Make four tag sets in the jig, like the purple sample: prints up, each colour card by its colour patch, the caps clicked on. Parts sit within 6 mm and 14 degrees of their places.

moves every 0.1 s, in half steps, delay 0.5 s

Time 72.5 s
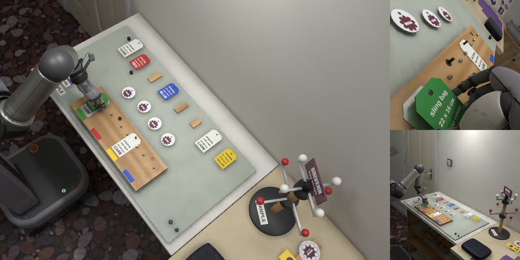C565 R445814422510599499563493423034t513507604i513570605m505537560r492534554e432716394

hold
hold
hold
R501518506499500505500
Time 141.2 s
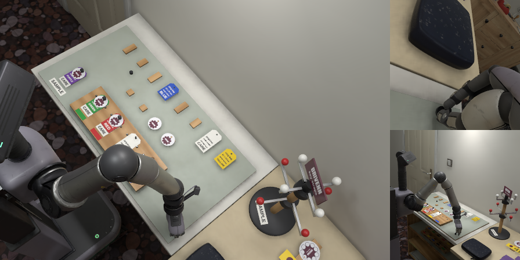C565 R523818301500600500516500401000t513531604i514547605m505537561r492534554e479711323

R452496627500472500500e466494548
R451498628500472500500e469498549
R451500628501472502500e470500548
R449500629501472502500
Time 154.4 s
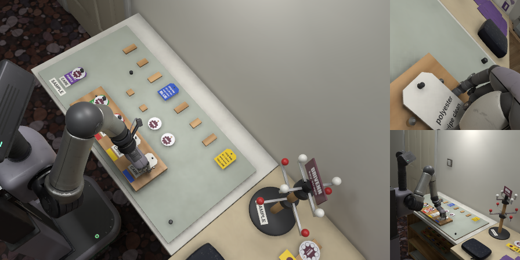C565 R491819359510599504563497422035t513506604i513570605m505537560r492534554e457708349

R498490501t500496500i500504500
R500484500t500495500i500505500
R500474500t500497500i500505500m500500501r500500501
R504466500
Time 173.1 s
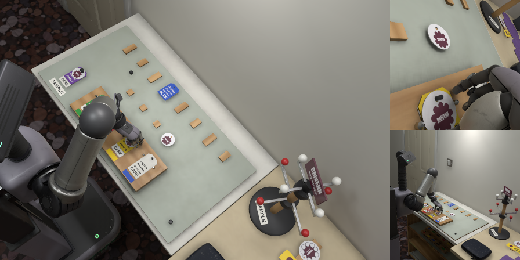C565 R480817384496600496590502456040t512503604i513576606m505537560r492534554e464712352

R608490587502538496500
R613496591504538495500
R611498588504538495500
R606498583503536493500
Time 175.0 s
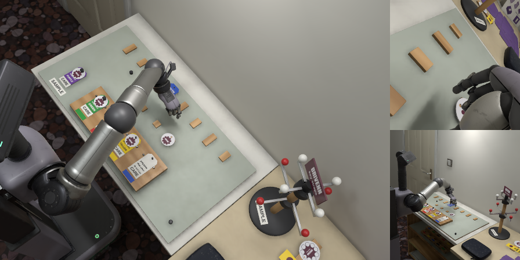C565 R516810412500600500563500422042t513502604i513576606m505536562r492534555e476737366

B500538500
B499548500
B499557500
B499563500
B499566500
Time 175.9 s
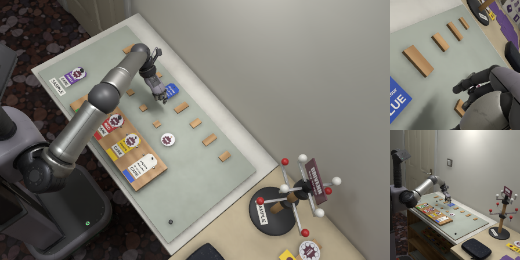C565 R501810430500600500563500422042t513502604i513576606m505536562r492534555e462737381

B499540500
B499529500
B500516500
hold
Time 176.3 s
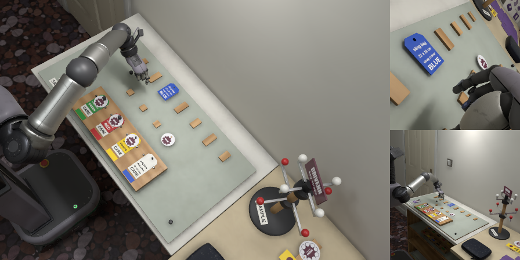C565 R483810452500600500563500422042t513502604i513576606m505536562r492534555e445737402

hold
hold
hold
hold
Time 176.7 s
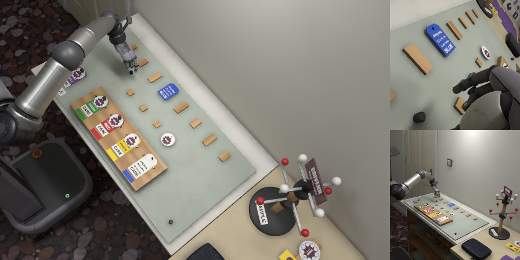C565 R473810464500600500563500422042t513502604i513576606m505536562r492534555e433737416

hold
hold
hold
R499520498t500508500i500494500
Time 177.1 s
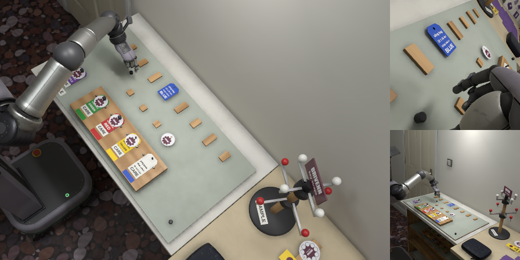C565 R474810463500600500563500422042t513502604i513576606m505536562r492534555e433737417

R500542500t500512500i500490500
R502564499t500512500i500490500
R502570499t500510500i500490500
R500562500t500501500i500499499
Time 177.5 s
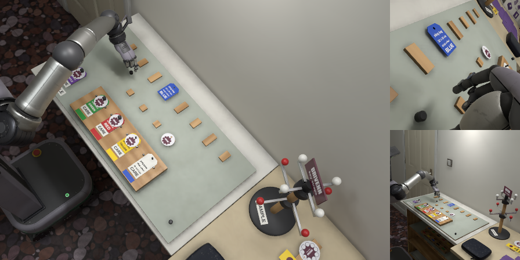C565 R473810464500600500563500422042t513502604i513576606m505536562r492534555e433737417

R498546501t500499500i500498499m500500499r500500499
R497526499t500500499i500495500m500500501r500500501
Rt500504500i500496500m500500501
Ri500496500r500500501
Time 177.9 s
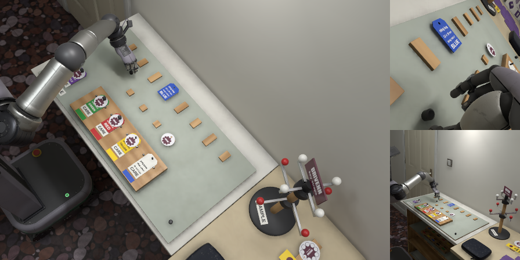C565 R474816464500600500563500422026t513513605i513567606m505536562r492534555e433740418

Rt500504500i500498500
Rt500501500i500498500m500500499r500500499
Rt500501500i500497500m500500498
Rt500501500i500498500m500500499
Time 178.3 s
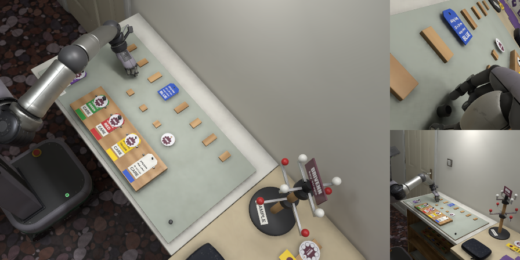C565 R474824464500600500563500422023t513514604i513562605m505536562r492534555e434745419

Rt500502500m500500499r500500499
Ri500501500m500500501r500500501
Rr500500501
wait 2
Rt500504500i500495500
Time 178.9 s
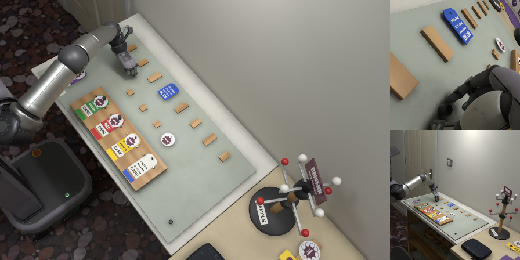C565 R474824464500600500563500422016t513519604i513558605m505536561r492534555e434745419

hold
Rt500504500
Rt500504500i500495500
Rt500504500i500495500
Ri500496500
Rt500501500
Rt499502499i500497499m500500499r500500498
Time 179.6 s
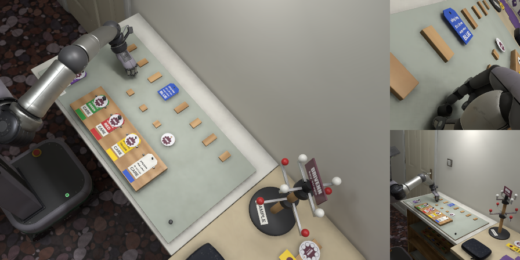C565 R474824464500600500563500422010t513523604i513555605m505536562r492534556e434745419

R499494498t500503499i501496499m500500498
R499490498r500500498
R499478498i500497499m500500498r500501498
R497464499
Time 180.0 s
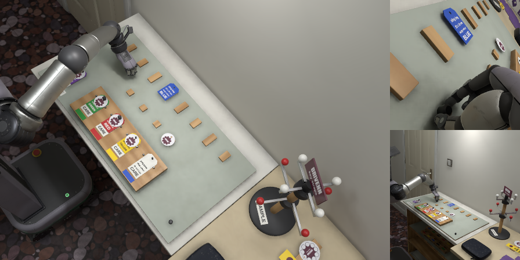C565 R474824464500600500563500422005t513526605i513551606m505536562r492534556e434745419

R498448492
R499436479m500500499
R505434450
R509442413e508412435
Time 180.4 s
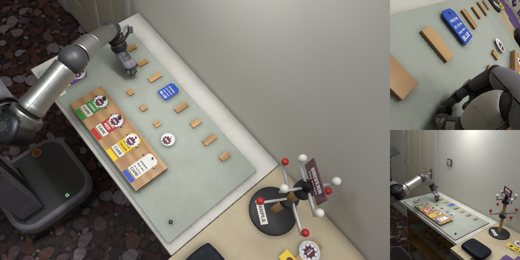C565 R474823463500600500563500422005t513526604i514550605m505536561r492534554e434745419

R513458382
R513476362
R515488354
R513496350
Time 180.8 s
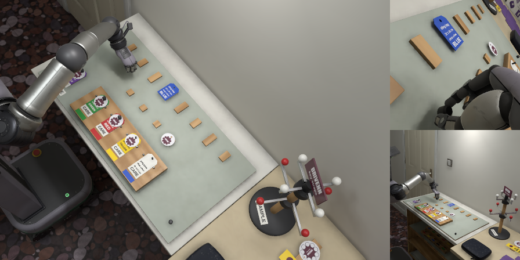C565 R474816462500600500563500422005t513526604i513550605m505537559r492535553e434740417

R514498349e507444403
R513500350
R513498350
R513500350
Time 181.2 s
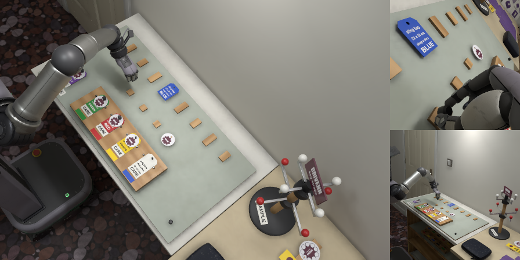C565 R476810444500600500563500422005t513526604i513550605m505537559r492535553e436726406

R514500352
R512500357
R511500374
R508498397
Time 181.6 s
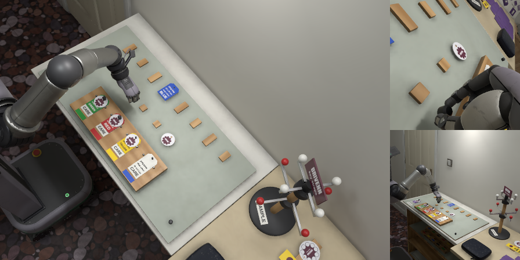C565 R479809421500600501563500422005t513526604i513550605m505537559r492535553e438717390

R505498427e489488458
hold
hold
hold
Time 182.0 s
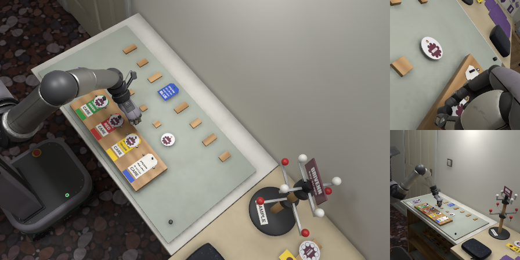C565 R482809398500600501563501422005t513526604i513550605m505537559r492535553e438712374

hold
hold
R499508503
R503518505
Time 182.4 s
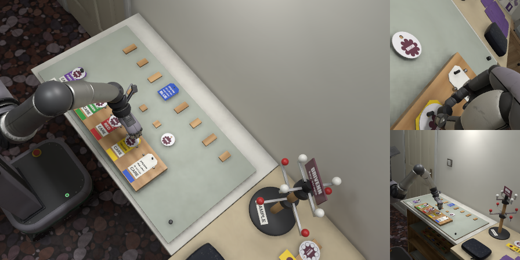C565 R483809386500600501563501422005t513526604i513550605m505537559r492535553e436710365

R503524505
R502526503
R501522497
R499518494
R499514494
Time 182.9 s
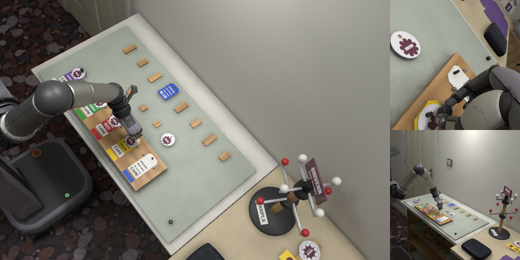C565 R483810386500600500563500422005t513526604i513550605m505537559r492535553e436709365

R498512497
R497510499
R498512501
hold
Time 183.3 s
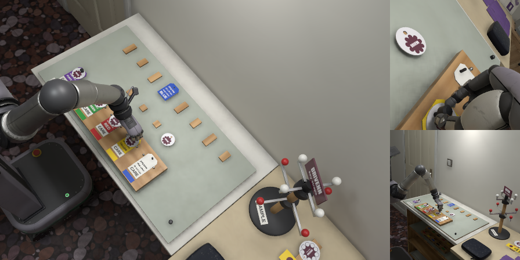C565 R483814386500600500563500422005t513526604i513550605m505537559r492535553e438711367

hold
hold
hold
hold
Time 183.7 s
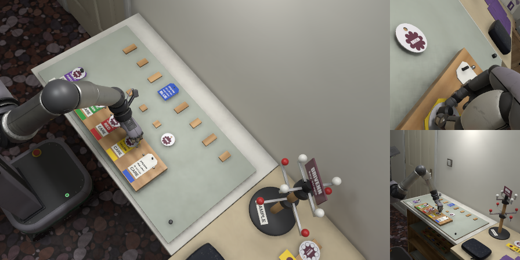C565 R483816385500600500563500422005t513526604i513550605m505537559r492535553e439712368

Rt501503500i500499500
R498496501t500501500
Rt500499500i500501500
R498494501t500497500i500502500
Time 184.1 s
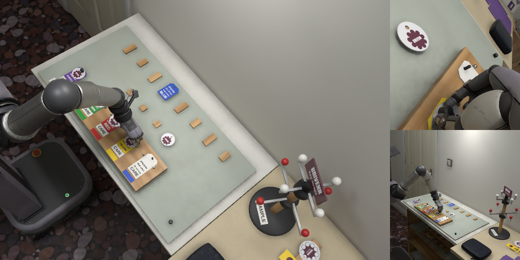C565 R483817386500600500563500422005t513526604i513550605m505537559r492535553e440713368

R498490501t500496500i500504500
R498482501t500495500i500505500
R498474501t500488500i500513500m500500501r500500501
R500470504t500481500i500520500m500500502r500499502
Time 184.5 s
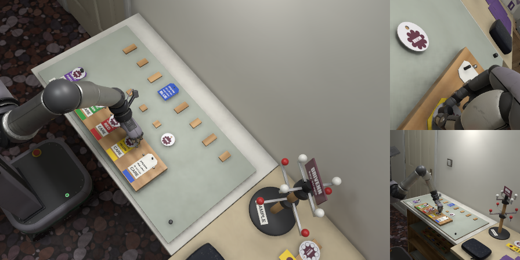C565 R483817386500600500563500422005t513526604i513550605m505537559r492535553e440713368

R511468526t500482500i500521500
R525472553499500498500m500500502r500499502
R543478584
R554486605m500500501r500500501
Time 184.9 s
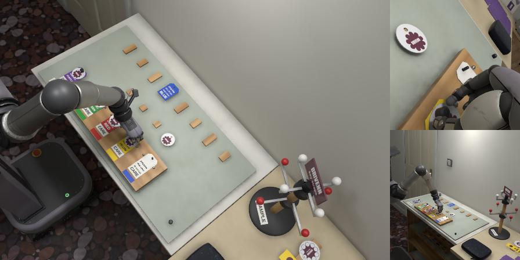C565 R483815386500600500563500422011t513521605i513554605m505537559r492535553e439712368

R560494620
R562498624
R563498625499500498500
R563498625
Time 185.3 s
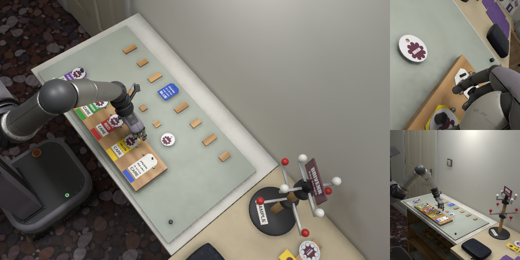C565 R486811390500600500563500422041t513503605i513576605m505536561r492534555e438711367

R562500626
R562500626
R560506620501500497500
R555512611
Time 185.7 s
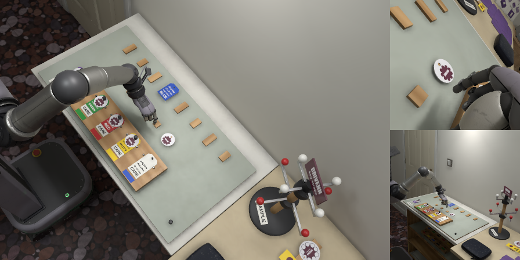C565 R496810408500600499563499422042t513502605i513577605m505536562r492534555e443717378

R544522588
R528526562
R514522536
hold
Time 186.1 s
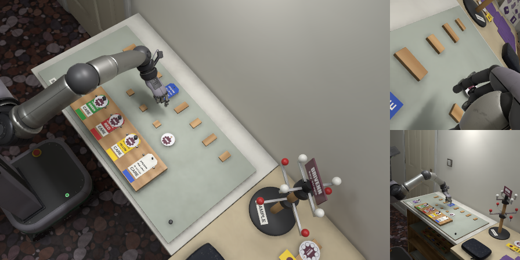C565 R506810427501600498563498422042t513502605i513577605m505536562r492534555e447729392

hold
hold
hold
hold
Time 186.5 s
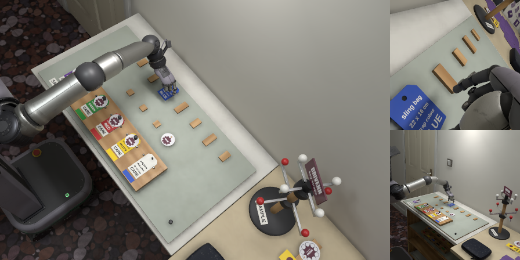C565 R513814441501600498563498422042t513502605i513577605m505536562r492534555e448746405

R500512500
R501528502
R501540502
R501544502
R497538499
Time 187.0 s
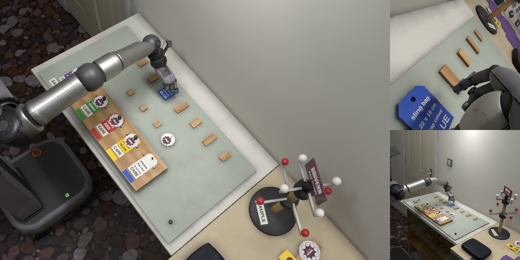C565 R513815442502600499563498422042t513502605i513577605m505536562r492534555e448750407

R497530499
R497518499
hold
hold
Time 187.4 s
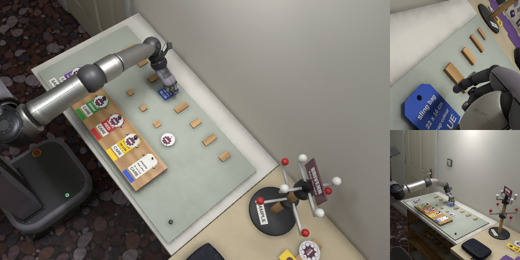C565 R514819442502600499563498422042t513502605i513577605m505536562r492534555e448752408

hold
hold
Rt500504500i500496500
Rt500505500i500495500
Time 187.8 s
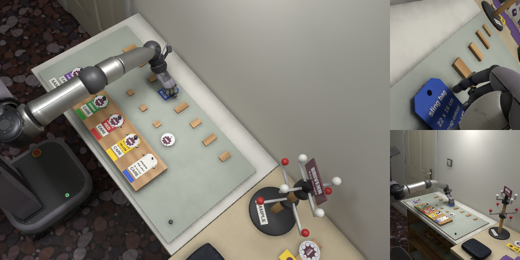C565 R514824442502600499563498422042t513502605i513577605m505536562r492534555e449756408

hold
Rt500504500i500495500
Rt500503500
Rt500503500
Rt500501500
Rm500500499r500500499
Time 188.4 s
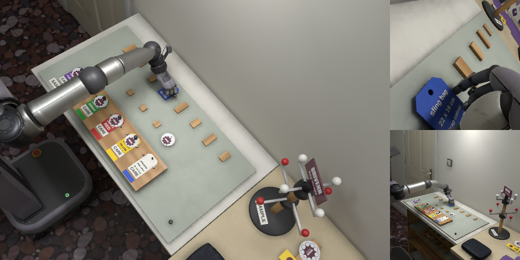C565 R514824442502600499563498422037t513505605i513573605m505536562r492534555e449756408

Rr500500498
R497492499t500502500m500500498
R497486499
R497474499i500498500
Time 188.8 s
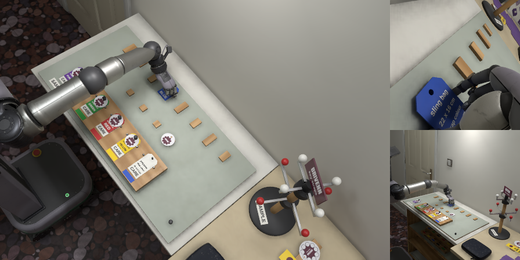C565 R514824442502600499563498422034t513507605i513571605m505536562r492534555e449756408

R497464499
R496444493
R493430481e496434481
R485424451
R477428418
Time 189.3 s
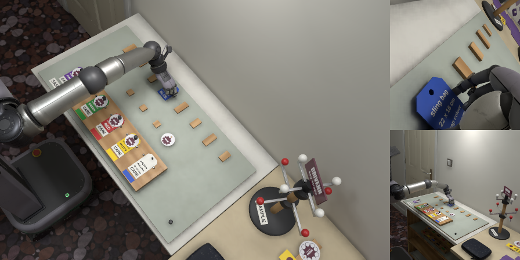C565 R514824442502600499563498422034t513507605i513571605m505537560r492534554e449756408

R470446387
R463468368
R461486360
R457496358
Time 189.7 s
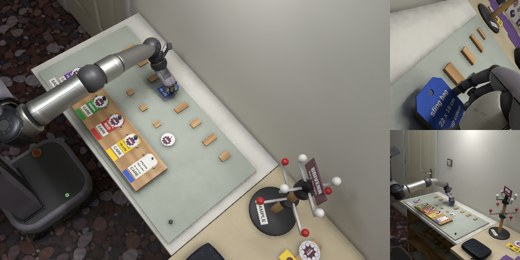C565 R514817441502600499563498422034t513507605i513571605m505536560r492534554e449750406

R457498358e482432399
R457500358e476440402
R459498357
R459500357
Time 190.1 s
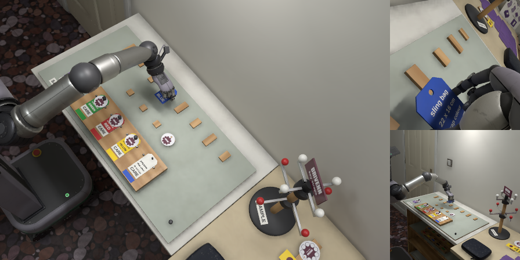C565 R510807427502600499563498422034t513507604i513571605m505536560r492534554e448732394

R460500359
R461500360
R461500365
R462500374e455476425
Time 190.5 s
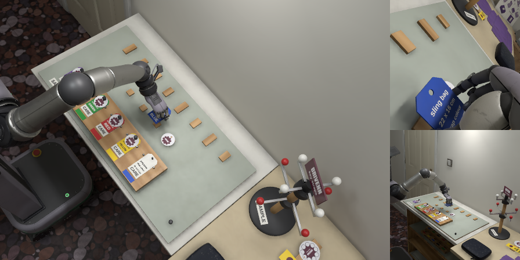C565 R505807404502600499563498422034t513507604i513571605m505536560r492534554e446720378

R467500394e458476453
R474500418e462476483
R484498449e476482498
R491498473e486488504
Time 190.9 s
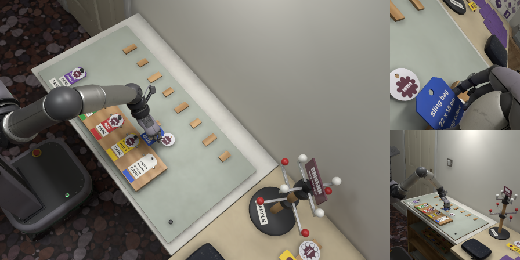C565 R499807382502600499563498422034t513507604i513571605m505536560r492534554e441714362

hold
hold
hold
hold
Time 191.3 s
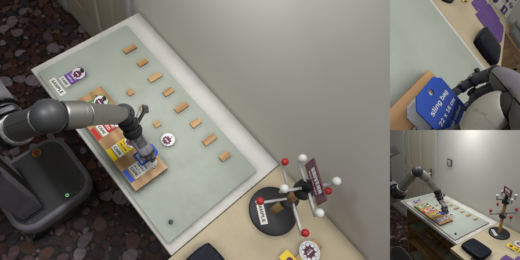C565 R494807364502600499563498422034t513507604i513571605m505536560r492534554e434710352

hold
hold
R501498502
hold
